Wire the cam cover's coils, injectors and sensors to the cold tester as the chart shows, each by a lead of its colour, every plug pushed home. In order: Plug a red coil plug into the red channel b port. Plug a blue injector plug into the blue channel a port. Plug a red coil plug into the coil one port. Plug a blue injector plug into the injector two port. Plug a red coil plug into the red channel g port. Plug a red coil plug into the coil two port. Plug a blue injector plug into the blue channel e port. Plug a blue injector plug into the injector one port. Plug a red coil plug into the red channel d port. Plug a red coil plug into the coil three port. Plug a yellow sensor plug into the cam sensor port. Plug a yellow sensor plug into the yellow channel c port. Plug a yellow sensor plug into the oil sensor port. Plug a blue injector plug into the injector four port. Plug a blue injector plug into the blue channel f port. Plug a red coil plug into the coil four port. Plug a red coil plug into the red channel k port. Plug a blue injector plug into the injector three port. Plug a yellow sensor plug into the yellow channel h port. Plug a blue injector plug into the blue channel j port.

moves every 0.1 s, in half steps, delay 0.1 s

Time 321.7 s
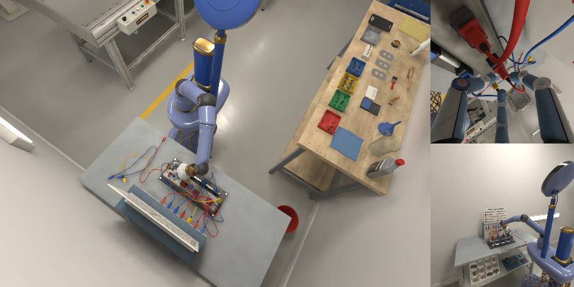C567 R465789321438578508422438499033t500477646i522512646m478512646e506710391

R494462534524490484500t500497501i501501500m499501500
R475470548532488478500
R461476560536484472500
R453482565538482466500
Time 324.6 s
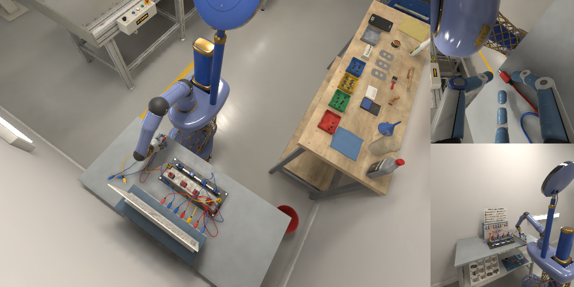C567 R436817385530568567473574438036t500474647i523513646m477513646e448712383

R502522508t500505500i496498500m504498500
R502516504t500505500i496498500m504498500
R500510502t500505500i496498500m504498500
R500504500t500505500i496498500m504498500
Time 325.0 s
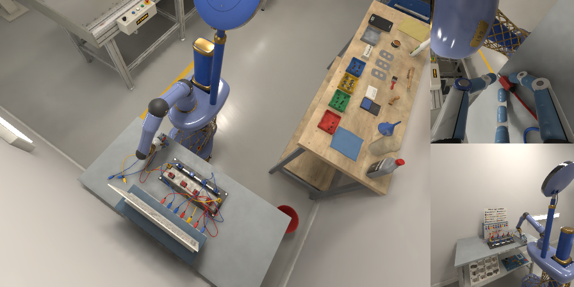C567 R437822388530567568473574439025t500480647i518510646m482510646e448715382

Rt500505500i496499501m504499501
Rt500505500i496499500m504499500
Rt500505500i496498500m505498500
Rt500504500i497499500m501500500
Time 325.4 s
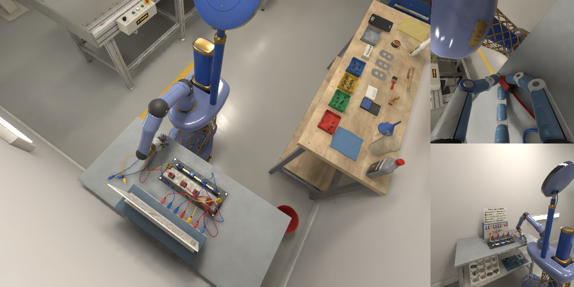C567 R437822388530567568473574439014t500486647i514507647m486507647e448715382

Rt500505497i491496496m509496496
Rt500512493i482491489m518491489
Rt500512492i480490487m520490487
Rt500512492i478490485m522489485
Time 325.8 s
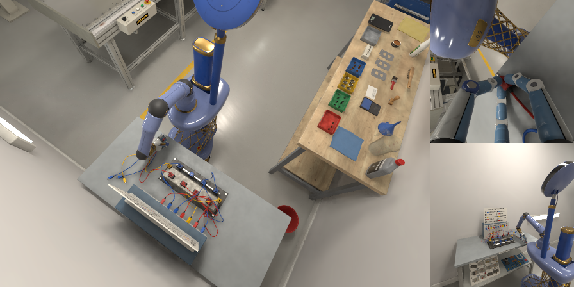C567 R437822388530567568473574439007t500492645i513505646m487505646e448715382

R500496500t500513491i475489482m525488482
R500476498498498500500t500514491i473488481m527488481
R502454498498494500500t500515490i472487479m528487479
R506448498496484502500i471487478m530487478
